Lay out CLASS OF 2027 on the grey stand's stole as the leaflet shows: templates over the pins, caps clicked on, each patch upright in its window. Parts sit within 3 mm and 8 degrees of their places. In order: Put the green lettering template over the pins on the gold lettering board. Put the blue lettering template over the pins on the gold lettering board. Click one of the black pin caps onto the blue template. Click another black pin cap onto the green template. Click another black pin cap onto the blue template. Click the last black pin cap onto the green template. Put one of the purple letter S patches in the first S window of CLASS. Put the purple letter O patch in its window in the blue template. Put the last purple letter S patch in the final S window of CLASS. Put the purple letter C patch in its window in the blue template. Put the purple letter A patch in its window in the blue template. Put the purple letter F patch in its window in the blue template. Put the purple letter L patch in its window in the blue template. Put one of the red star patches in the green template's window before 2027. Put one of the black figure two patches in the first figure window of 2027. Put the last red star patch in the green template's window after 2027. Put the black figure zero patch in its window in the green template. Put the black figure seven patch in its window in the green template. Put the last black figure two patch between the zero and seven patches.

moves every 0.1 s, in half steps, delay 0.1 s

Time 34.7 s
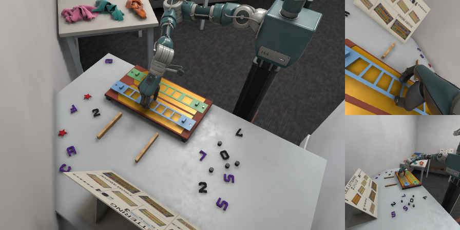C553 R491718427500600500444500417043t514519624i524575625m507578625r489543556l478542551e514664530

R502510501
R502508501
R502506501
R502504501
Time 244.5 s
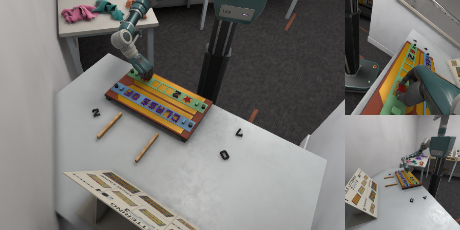C553 R482719470505599509585500447008t516531624i515563626m507545563r490542556l478541551e482658551

hold
R501500498t500508498i501491498
Rt500503499i500497499
Rt500499500i500501500
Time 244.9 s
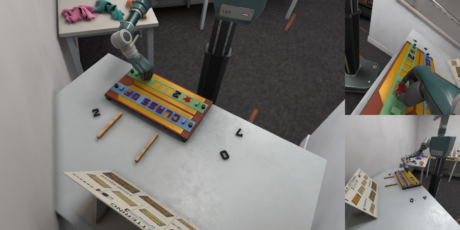C553 R482719470505599509585500447009t516530624i515564626m507545563r490542556l478541551e482658551

Rt500499500i500501500
Rt500498500i500502500
Rt500498500i500502500
Rt500494500i500506500m500500502r500499501l500499501
Rt499494500m500499506r500497503
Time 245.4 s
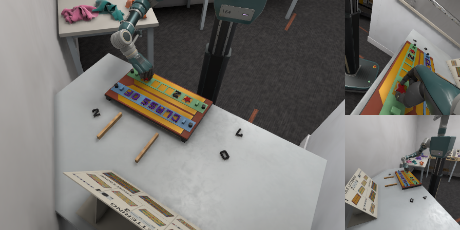C553 R482719470505600508585500447014t516527624i515568626m507545563r490542556l478541551e482658551

Rt499497500i500503499m500498507r500498506l501498505
Rt499499500m499499507l501499504
Ri500499500m499500505r500500503
Rm500500502r500500502l500500502
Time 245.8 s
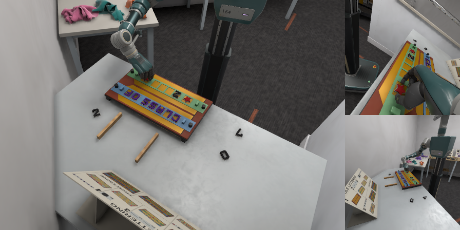C553 R482719470505600509585500447019t515523624i515571625m506543572r490540562l479540555e482658551

Ri500499500m500500502r500500502
Rr500500502l500500502
Rr500500502l500500502
R503498500t500497500i500503500r500500502
R503490500t500491500i500509500l500500502
R503480500
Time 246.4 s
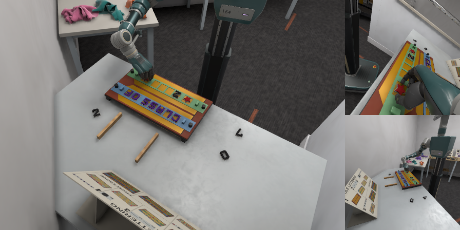C553 R482719470505600509585500447019t515523624i515571625m506543574r490540565l478539558e482658551

R504470498l501500501
R510464490
R531466469502502501500
R551470444500506500500
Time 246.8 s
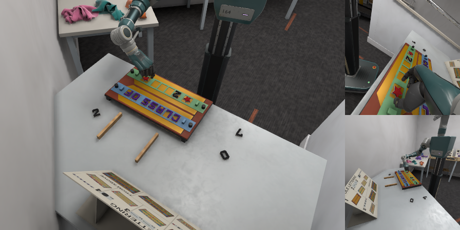C553 R483714470505600508585500447032t515515624i515579625m506543574r490540566l479539560e481657552

R565482427500510500500
R572492422499514502500
R576498420497516500500
R576498420496516502500
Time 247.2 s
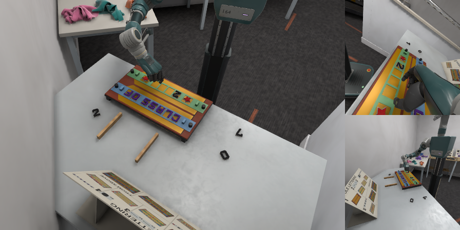C553 R497710454505600508580501440032t515514624i515579625m506543574r490540566l479539560e476663540

R576500420496516502500
R577500419496516502500
R577500419497516500500e525558422
R577498419497516500500e538560420
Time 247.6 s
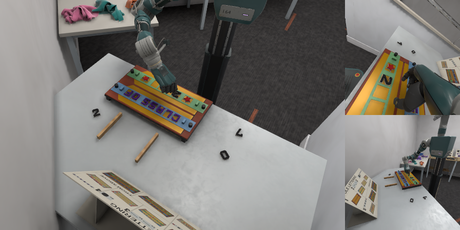C553 R511710438504600506574501432032t515514624i515579625m506543574r490540566l479539560e477670529

R576500420496514502500e546556419
R576500420496514502500e552552418
R575500422496516502500
R576498423497516503500
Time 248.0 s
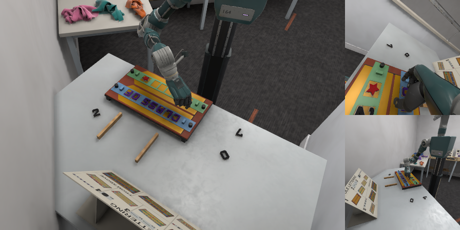C553 R529710418504600504565501424032t515514624i515579625m506543574r490540566l479539560e489685506

R576498423497516503500
R576498420496516502500
R575498422496516502500
R576500423497514503500
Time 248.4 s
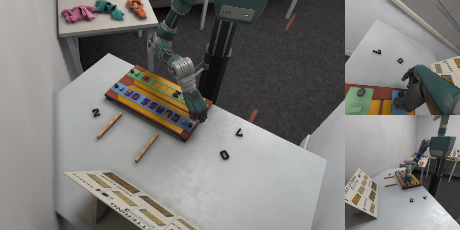C553 R542710403503600503556501417032t515514624i515579625m506543574r490540566l479539560e499689492

R576500423497514503500
R576500423497516503500e546490422
R575502425497516500500e520474416
R571510426497514500500e506464414
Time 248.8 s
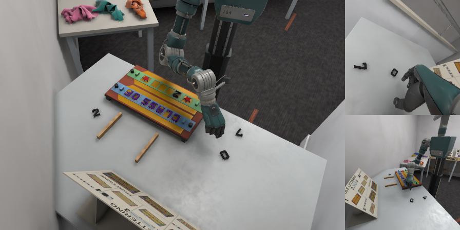C553 R558710386501600502547501412032t515514624i515579625m506543574r490540566l479539560e512690475

R559534437497512500500e502466429
R544554453499508502500e513480456
R525556476499504502500e517496486
R509544495
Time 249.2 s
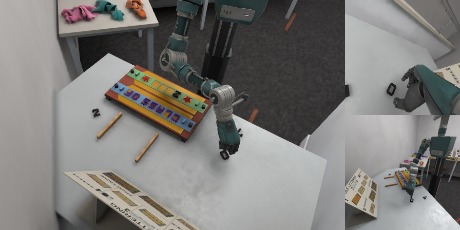C553 R571717372500600501539501408032t515514624i515579625m506543574r490540566l479539560e515683460

R500526503
R500510503498500499500
hold
hold
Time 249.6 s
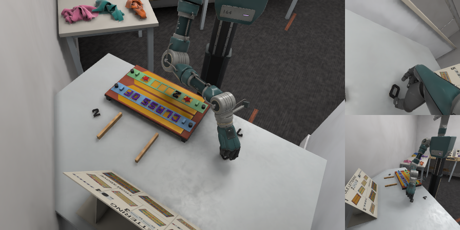C553 R572723371500600501539501408032t515514624i515579625m506543574r490540566l479539560e516684460

hold
hold
R502500504
hold
R502498504
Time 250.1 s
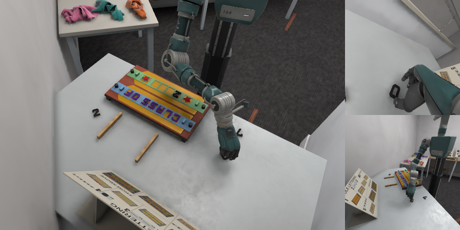C553 R572723371500600501539501408032t515514624i515579625m506543574r490540566l479539560e516684461

hold
hold
hold
R502510501
R502522504
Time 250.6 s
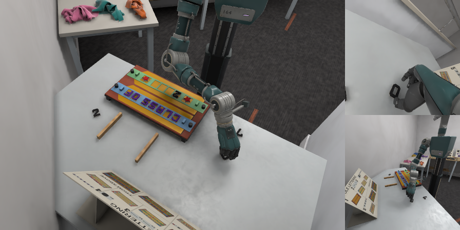C553 R572723371500600500539500408032t515514624i515579625m506543574r490540566l479539560e516684461

R502528504
R502526504
R500520503
R502514501
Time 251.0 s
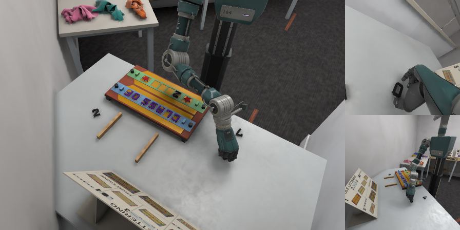C553 R572728371500600501539501408032t515514624i515579625m506543574r490540566l479539560e516685462

R502508501
hold
hold
Rt500503500i500497500
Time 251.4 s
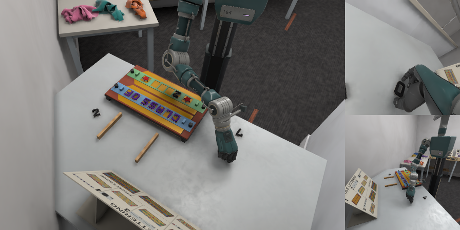C553 R572730372500600501539501408032t515514624i515579625m506543574r490540566l479539560e517685462

Rt500509500i500492500
Rt500502500i500498500
Rt500506499i500495499m500500499r500500499l500500499
Rt501510499i501491499m500500497r500500497l500500497
Rt501511498i501489498
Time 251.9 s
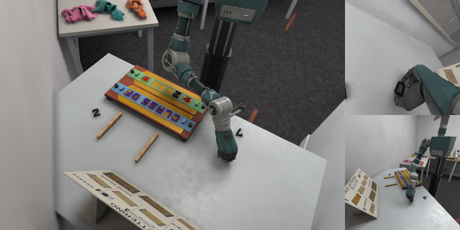C553 R572730372500600501539501408023t515521624i515574625m506543572r490540565l479539559e517685462

Rt500511498i501489498m500500497r500500497l501500497
Ri501488498m500500497r500500497
Ri501489498m500500497r500500497l501500498
Rt501511498m500500497r500500497l500500498
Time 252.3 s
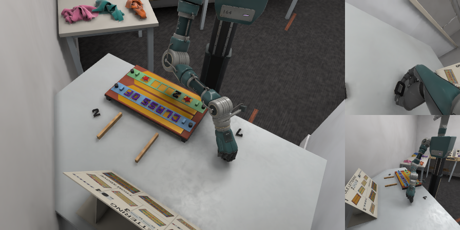C553 R572730372500600501539501408022t515521624i515573625m506543568r491540561l479539555e517685462

hold
R502496501m500500497r500501497l500500498
R503488503
R502480501
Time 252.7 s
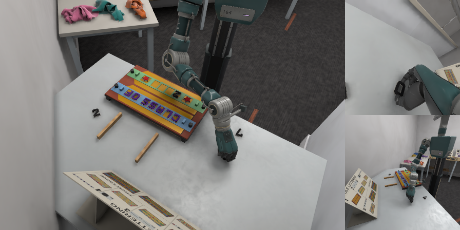C553 R571730372500600501539501408022t515521624i515573625m506543565r491540558l479540553e516685462

R502470501m500501498r499501499l500501499
R500458503
R495436512500488500500
R484420526500472500500m500501499r500501499l500501499
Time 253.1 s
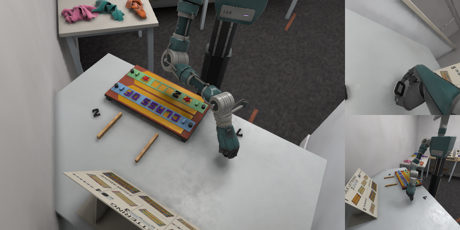C553 R571722372500600500539500408023t515521624i515573625m506544563r490541557l479540552e516685461

R464432550500450500500
R446456575502434501500
R436478587502426501500
R434492593503422500500
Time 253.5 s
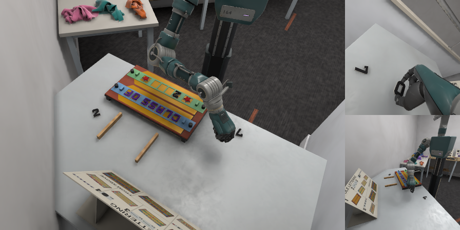C553 R562710384499600500571500430023t515521624i515573625m506545562r490542556l478541551e500680463

R434498593503422500500
R435500592501422498500
R434500593503422500500
R434500593503424500500
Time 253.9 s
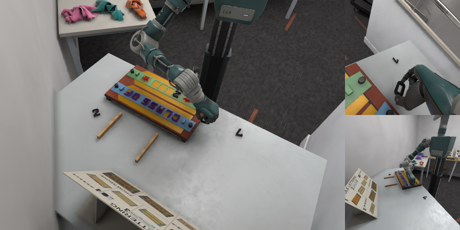C553 R546709406499600499599501486023t515521624i515573625m506545562r490542556l478541551e478671473

R434500593503424500500
R434500593503422500500
R434500593503422500500
R434500593503422500500
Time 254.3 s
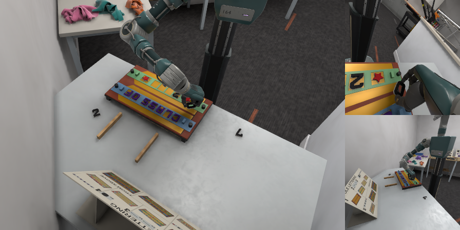C553 R531709425500600499591501541023t515521624i515573625m506545562r490542556l478541551e468663480

R434500593502424501500
R434502593502426501500
R437510588504442501500
R445520579504460501500
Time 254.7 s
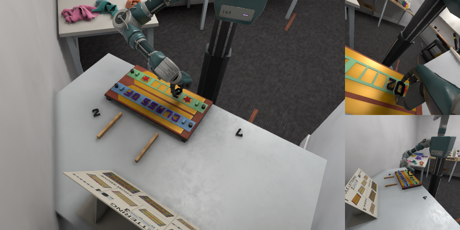C553 R517710444500600499560501580023t515521624i515573625m506545562r490542556l478541551e461656488

R464528553502478501500
R484532526
R496522507
hold
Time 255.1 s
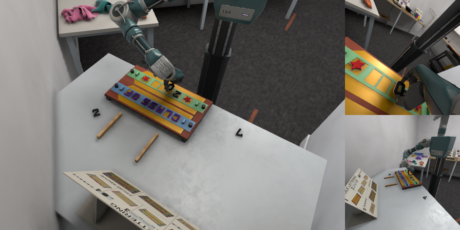C553 R512715451500600500551500586023t515521624i515573625m506545562r490542556l478541551e459654493

R502500501
hold
hold
R500508500
R498518499
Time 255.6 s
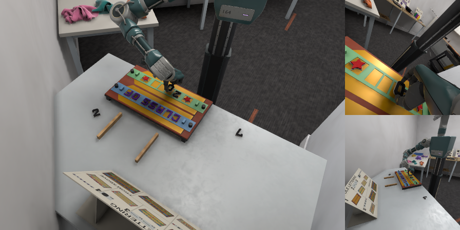C553 R512716451500600500552500586023t515521624i515573625m506545562r490542556l478541551e459653493

R498520499
R502516501
R503508503
hold
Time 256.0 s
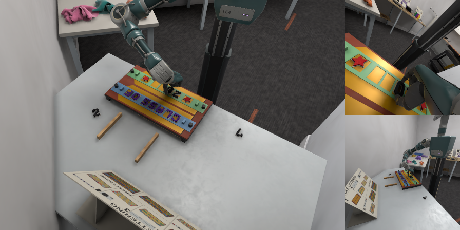C553 R511720451500600500552500586023t515521624i515573625m506545562r490542556l478541551e460655493

hold
Rt500506499i501494499r500501500
Rt500499500i500499500r500500499
Ri500501500r500499500
Rt500499500i500502500r500499500
Rt500498500i500502500
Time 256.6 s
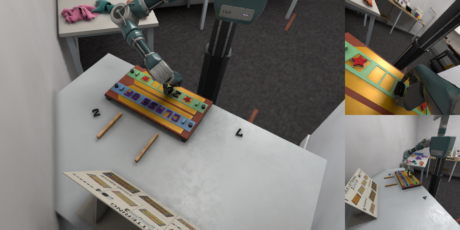C553 R511720451500600500552500586026t515519624i515575625m506545562r490541556l478541551e460655493

Rt500497500i500503500r500501500
Rt500496500i500503500m500500501r500500501l500500501
Rm500499505r500498503l500500503
Rt500498500m500498507r500499505l500499503
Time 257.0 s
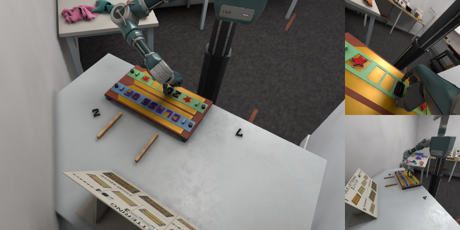C553 R511720451500600500552500586030t515516624i515578625m506545563r490541557l478541552e460655493

Rm500498508l501498505
Rm500500506r500500503l500499503
Rr499501504l500500503
Rm500501502l500500502
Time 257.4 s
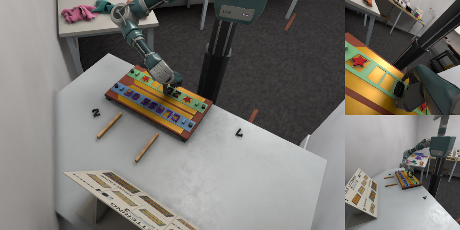C553 R511720451500600500552500586031t515515624i515579625m506544573r490540563l478540557e460655493

Rr500500502
Rm500500501r500500502l501500501
R502494501l501500501
R502486501r500499501
R504474501l500499501
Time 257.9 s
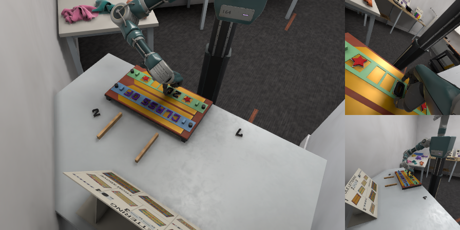C553 R511719451500600500552500586031t515515624i515579625m506544574r490541566l479540559e459654493

R506466499
R522464489500498500500
R550466471
R576474459500494500500
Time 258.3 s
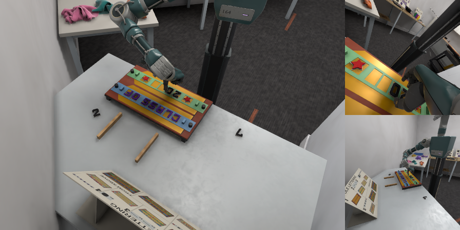C553 R514712449500600500551500586031t515515624i515579625m506544574r490540566l479539560e461656489

R589486449500490500500e546534416
R593496447500490500500e548518404
R591498446500490500500e550508401
R592498449500490500500e555500402
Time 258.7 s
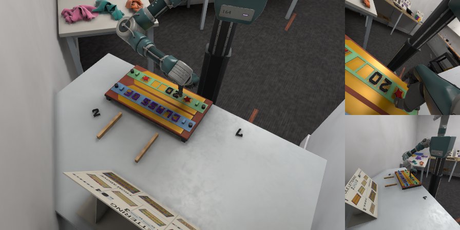C553 R533710438500600500545500589031t515515624i515579625m506544574r490540566l479539560e471661469

R592498449500490500500e564502410
R593500447498490499500e575508419
R593500447498490499500e576498420
R592498449498488499500e578486422
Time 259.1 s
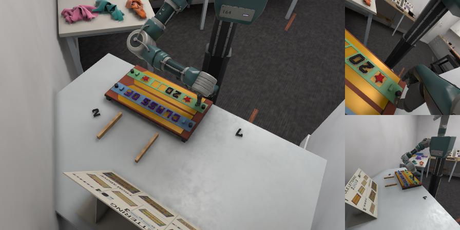C553 R552710426500600501538500592031t515515624i515579625m506544574r490540566l479539560e487661450

R593498447498488499500e585486428
R593500447500490500500e593488437
R592500449499490502500e593474437
R590500447497490500500e597468442
